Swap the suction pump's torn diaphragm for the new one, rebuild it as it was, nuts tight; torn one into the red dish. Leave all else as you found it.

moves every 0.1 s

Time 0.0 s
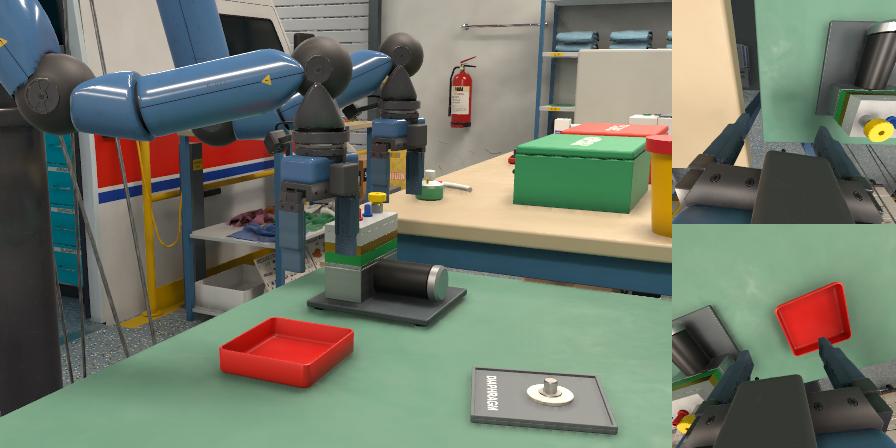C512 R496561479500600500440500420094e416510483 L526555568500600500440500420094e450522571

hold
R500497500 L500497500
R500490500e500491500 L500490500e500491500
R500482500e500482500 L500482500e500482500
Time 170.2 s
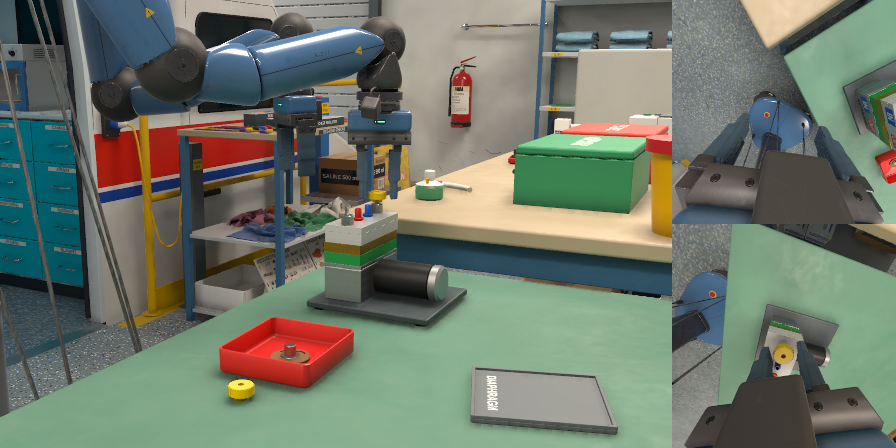C512 R517551542500600500600500509036e447501503 L483547583503600500538499408094e405513588

R500499500500446500500
R500499500500446499500
R500500500500446499500
R499500500500446500500
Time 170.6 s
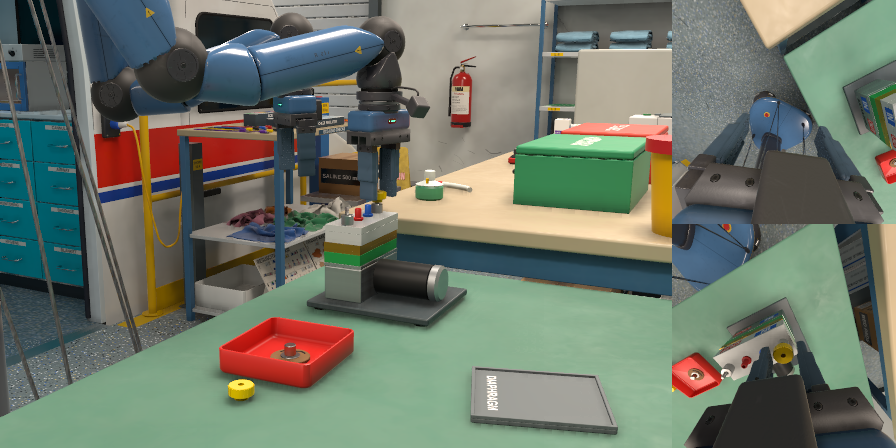C512 R517551542500600500560499580036e447501503 L483547583503600500538499408094e405513588

R500500500500446500500
R500500500500446500500
R500500500500449500480
R500499500500467500500
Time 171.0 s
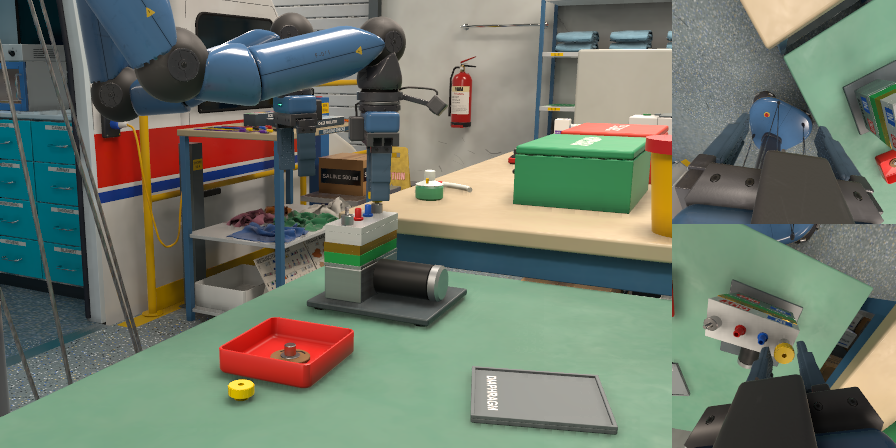C512 R517551542500600500484500599036e447501503 L483547583503600500538499408094e405513588

R500499500500486500500
hold
hold
hold
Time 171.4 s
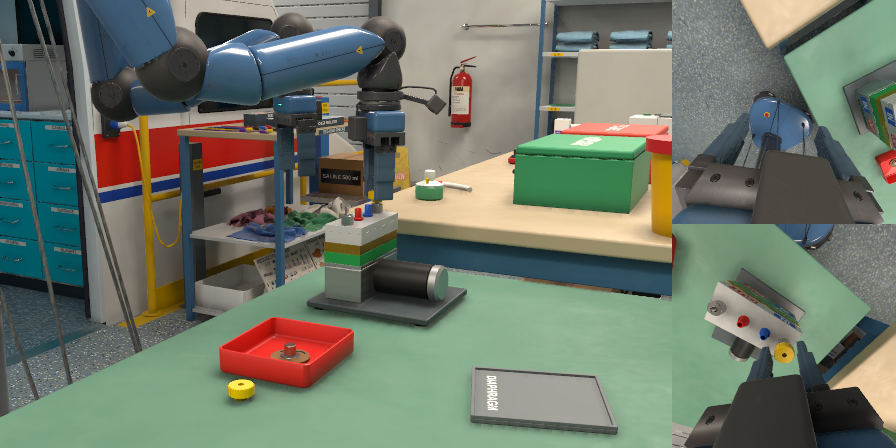C512 R517551542500600500471500596035e447501503 L483547583503600500538499408094e405513588

hold
hold
hold
R500500499500523500500
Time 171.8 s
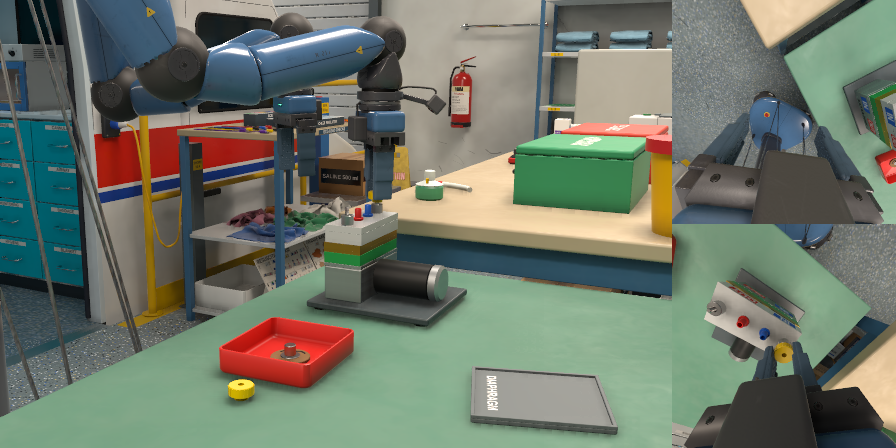C512 R517551542500600500476500597025e447501503 L483547583503600500538499408094e405513588

R500500499500546500500
R500500500500553500500
R500500500500554500500
R500500500500555500500
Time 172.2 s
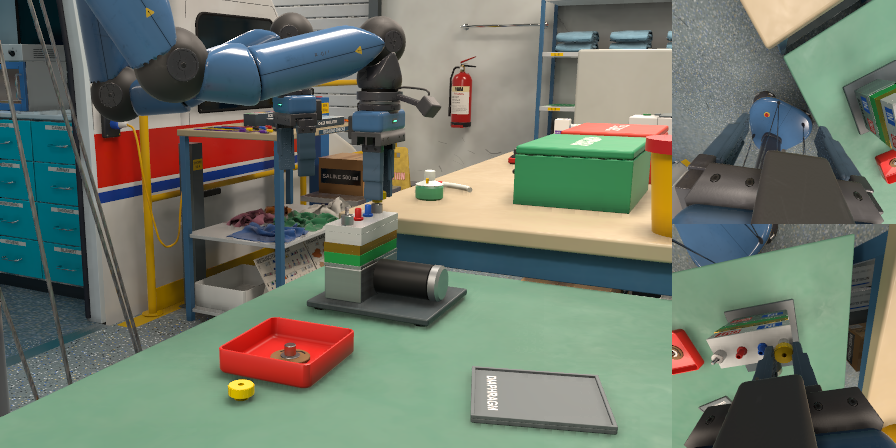C512 R517551541500600500555500584025e447501503 L483547583503600500538499408094e405513588

R500500500500554500500
R500500501500554500500
R500500501500554500500
R500500501500554500500
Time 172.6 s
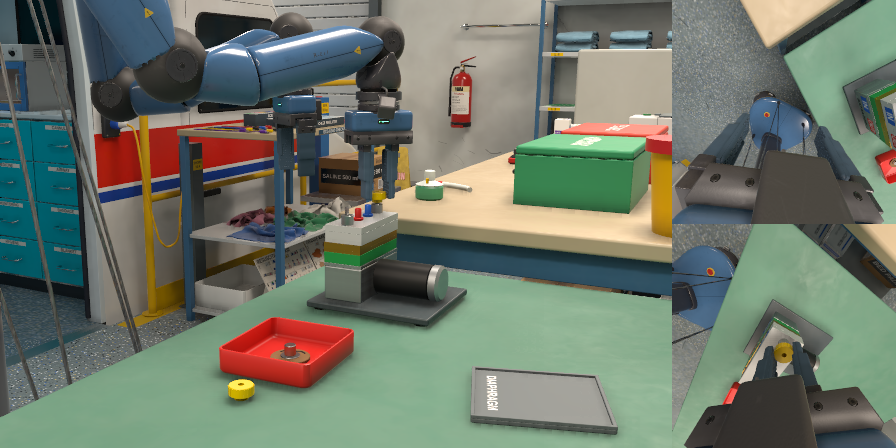C512 R516551541500600500599500516025e447501503 L482547583503600500538499408094e405513588

R501500501500554500500
R501500501500555500500
R501500501500555500500
R502500501500554500500
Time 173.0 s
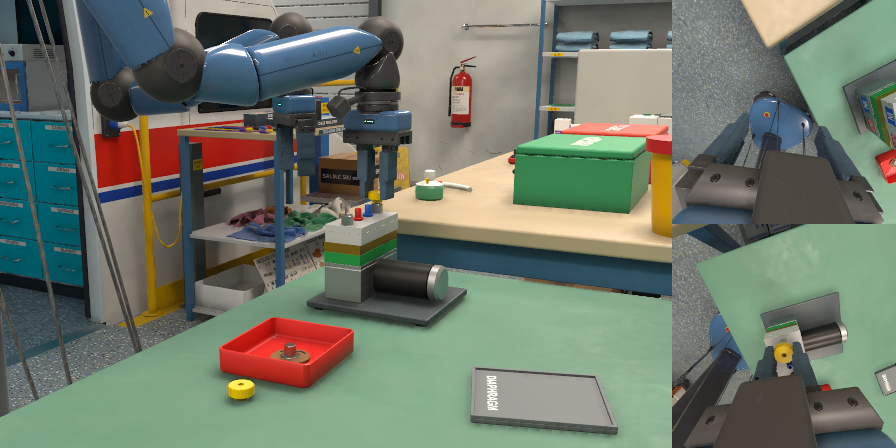C512 R516551541500600500578500438025e446501503 L482547583503600500538499408094e405513588

R502500501501554500500
R502500501501554500500
R502500501501554500500
R503500501501554500500
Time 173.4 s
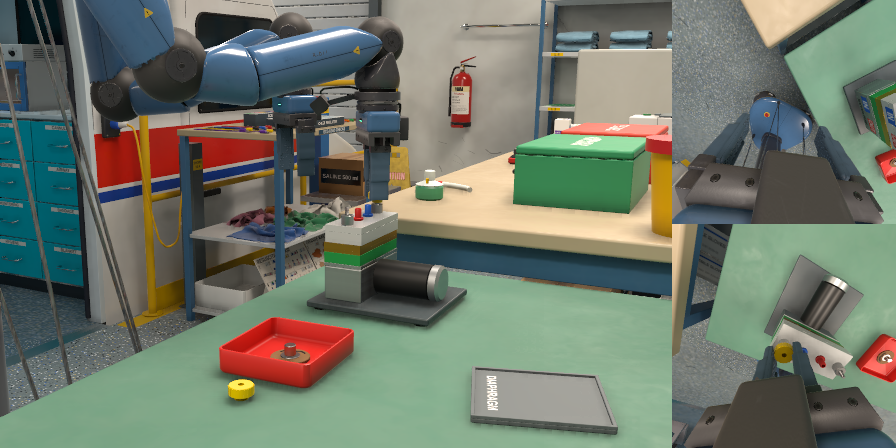C512 R516551542500600500507500400025e446501503 L482547583503600500538499408094e405513588

R503500500501554500500
R503500500501554499500
R503500500500554499500
R503500499500555500500
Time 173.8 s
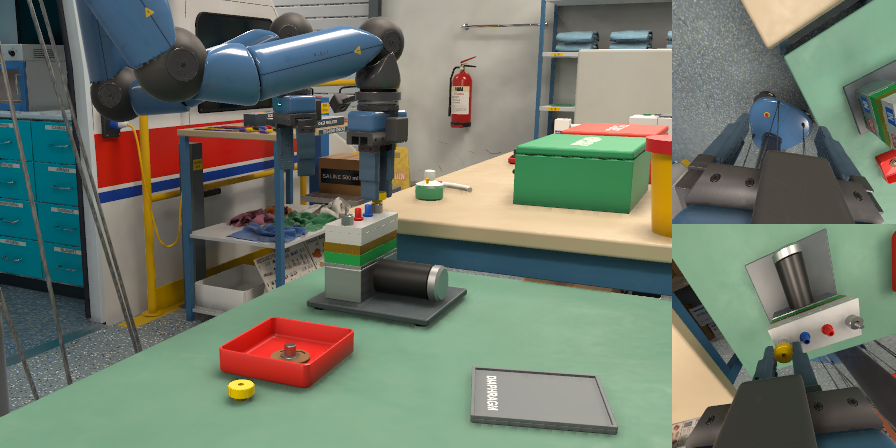C512 R516551542500600500431500427025e447501503 L482547583503600500538499408094e405513588

R502500499500555499500
R502500499500554499500
R502500499500554499500
R502500498500555500500
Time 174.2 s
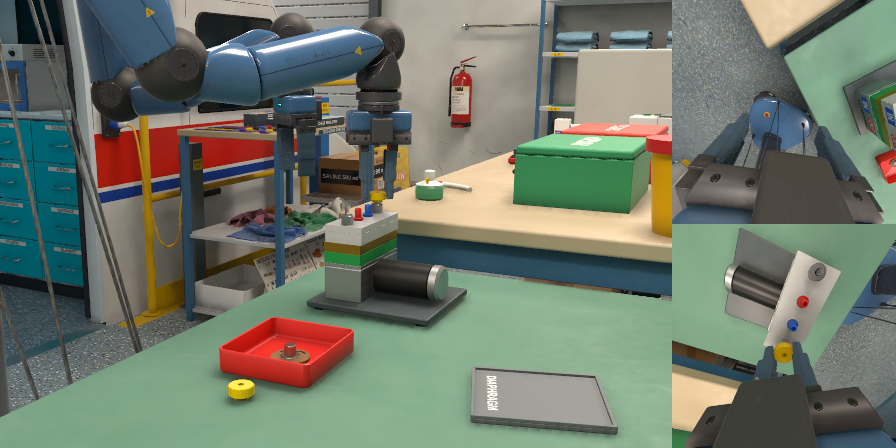C512 R516551542500600500400500502025e447501503 L483547583503600500538499408094e405513588

R501500498500555500500
R501500498500554500500
R501500498500550500511
R500500498500533500500
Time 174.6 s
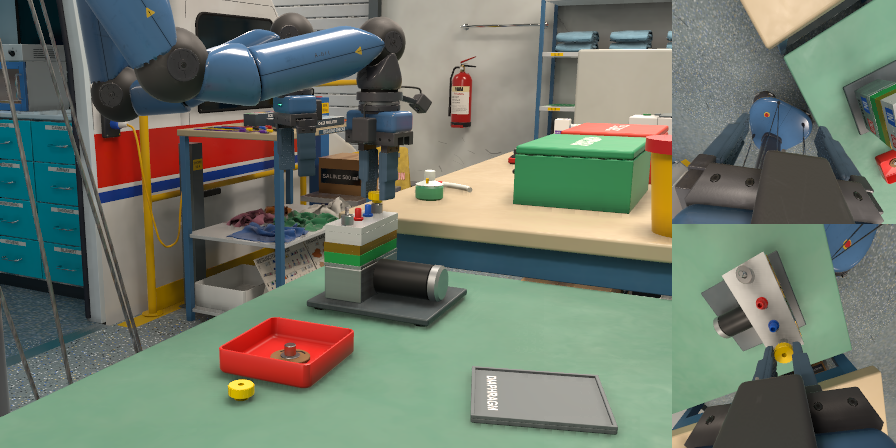C512 R516551542500600501429500570025e447501503 L483547583503600500538499408094e405513588

R500500499500514500500
hold
hold
R500500499500500500500
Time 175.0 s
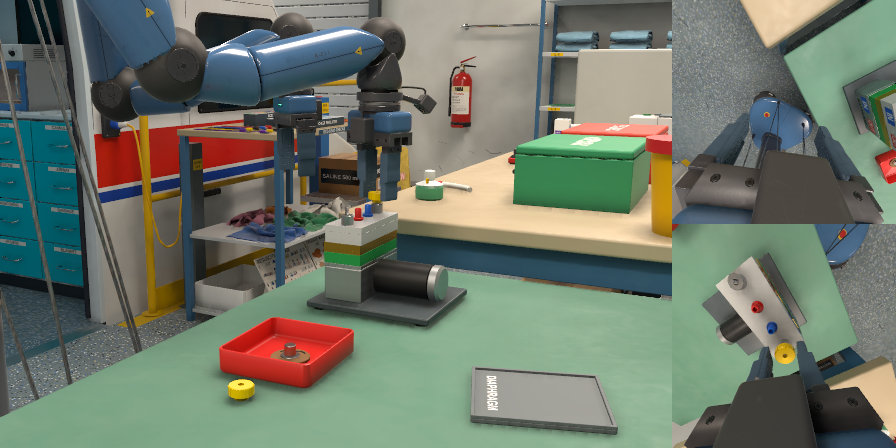C512 R517551541500600501434500575036e447501503 L483547583503600500538499408094e405513588

hold
hold
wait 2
R500499500500477500500
R500499500500454500500
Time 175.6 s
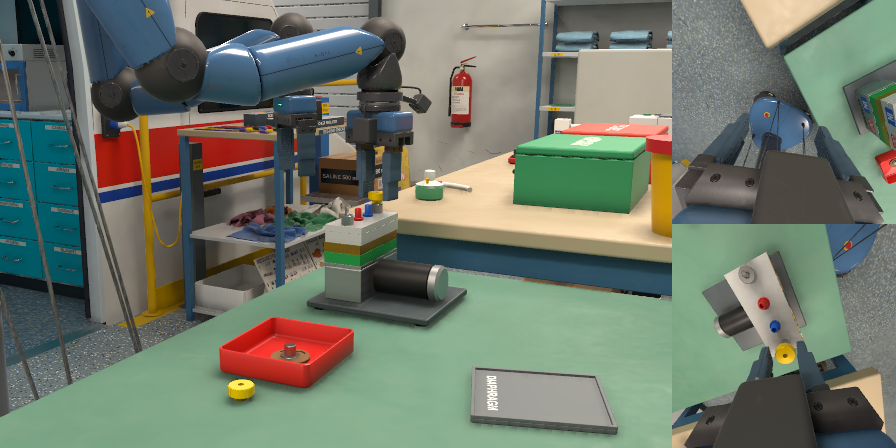C512 R517551542500600501418500557036e447501503 L483547583503600500538499408094e405513588

R500500500500446500500
R500500500500446499500
R500500500500446499500
R499500500500446500500
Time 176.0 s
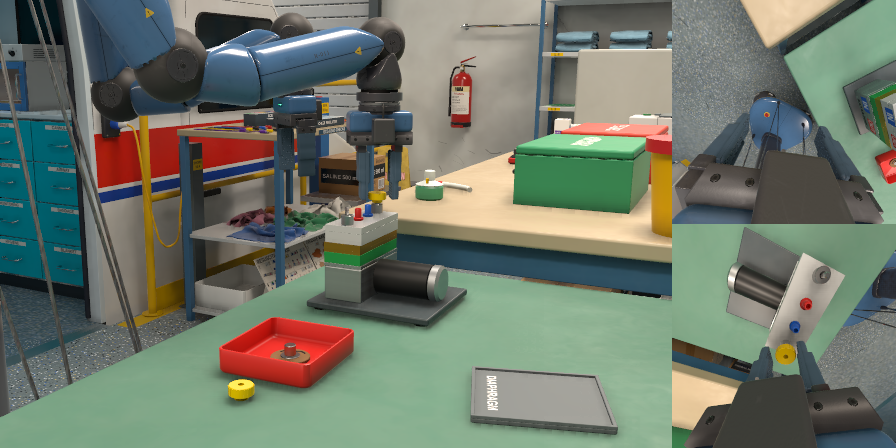C512 R517551542500600500402500478036e447501503 L483547583503600500538499408094e405513588

R499499500500446500500
R500499500500445500500
R500500500499446500500
R500500500500446500500
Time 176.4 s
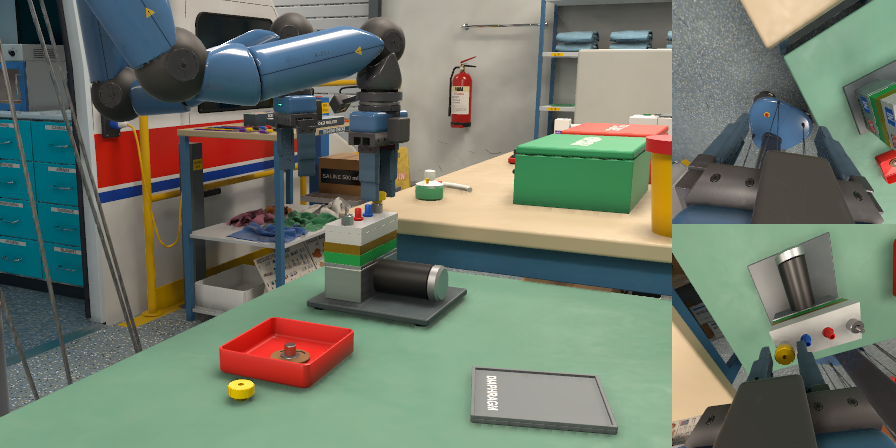C512 R517551542500600500450500413036e447501503 L483547583503600500538499408094e405513588

R500500500500445500500
R500500500500445500500
R500500500500446500500
R500499500500446500500
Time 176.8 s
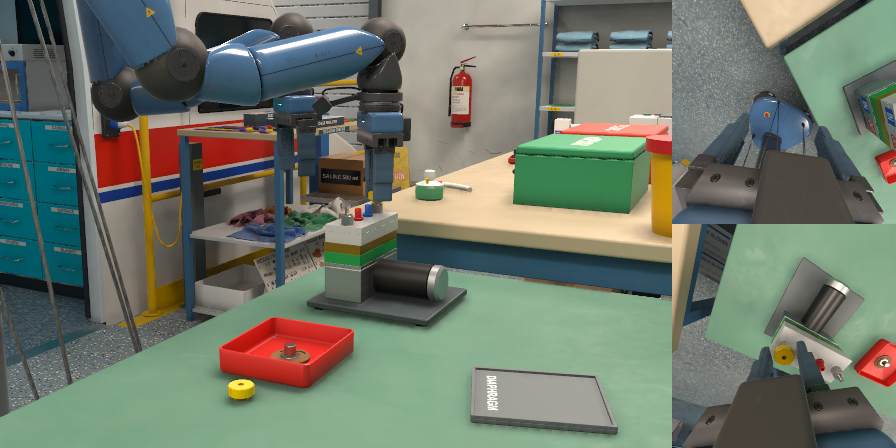C512 R517551542500600500531500405036e447501503 L483547583503600500538499408094e405513588

R500499500500446500500
R500500500500446499500
R499500500500446499500
R499500500500446500500
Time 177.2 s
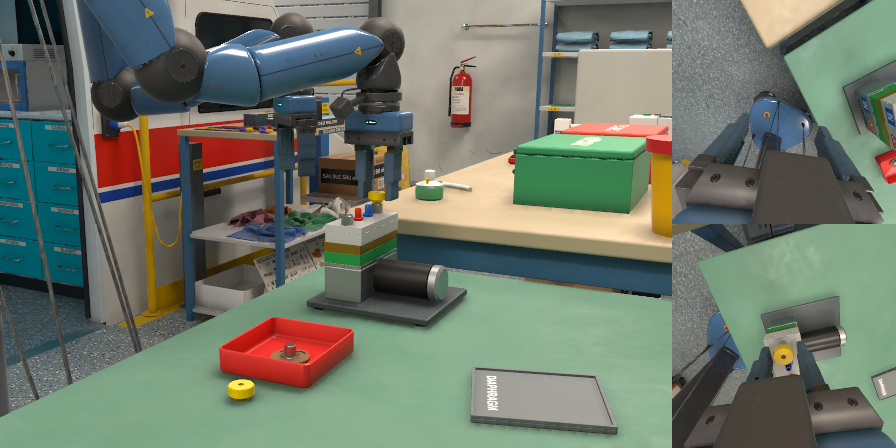C512 R516551542500600500591500459036e447501503 L483547583503600500538499408094e405513588

R500499500500446500500
R500499500500446500500
R500500500499446500500
R500500500499446500500
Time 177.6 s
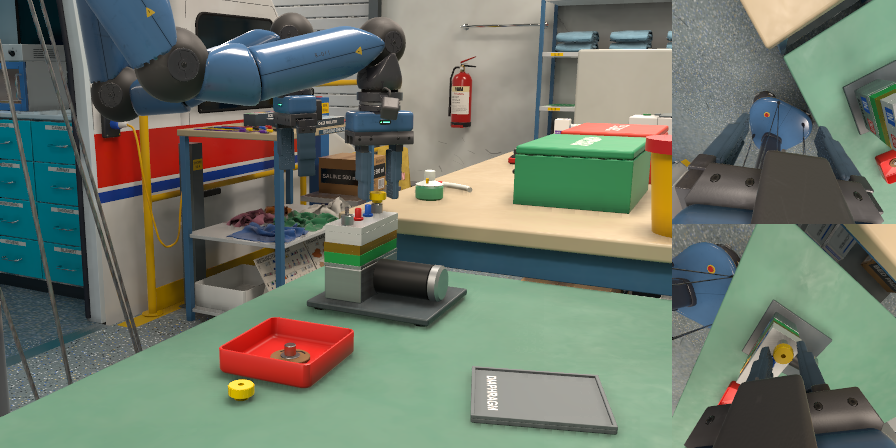C512 R517551542500600500592500539036e447501503 L483547583503600500538499408094e405513588

R500500500500446500500
R500500500501446500500
R500500500500445500500
R500499500500446499500
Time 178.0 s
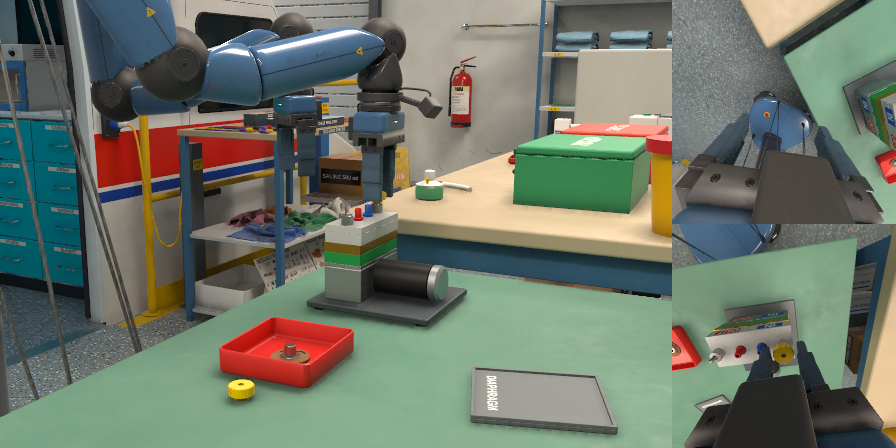C512 R517551542500600500532500595036e447501503 L483547583503600500538499408094e405513588

R499499500500446499500
R499500500500449500480
R500500500500467500500
R500500500500487500500
